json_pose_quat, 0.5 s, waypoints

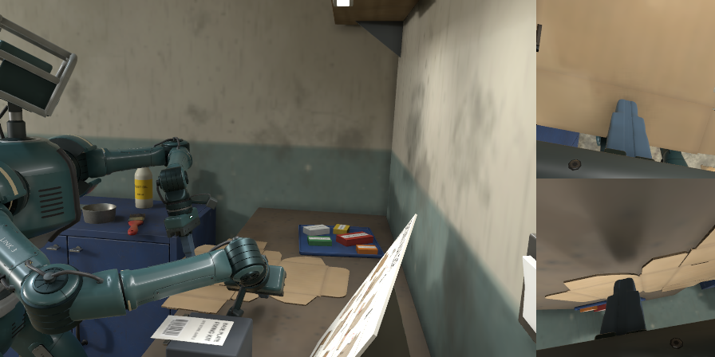R 607 -140 936, 17 76 -62, -98 21 0, 0. L 412 88 924, 21 -5 -98, -20 -98 0, 0. Base. Camera 617 -1068 1352, -1 98 -18, 100 1 3
{"right": {"position": [0.607, -0.140, 0.936], "rotation": [0.338, -0.568, 0.700, 0.271], "gripper": 0.000}, "left": {"position": [0.412, 0.088, 0.924], "rotation": [0.012, 0.989, -0.102, 0.110], "gripper": 0.000}, "base": [0.000, 0.000, 0.000]}

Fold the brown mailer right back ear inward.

{"right": {"position": [0.617, -0.106, 0.921], "rotation": [0.376, -0.552, 0.682, 0.299]}, "left": {"position": [0.403, 0.082, 0.894], "rotation": [0.013, 0.989, -0.102, 0.108]}}
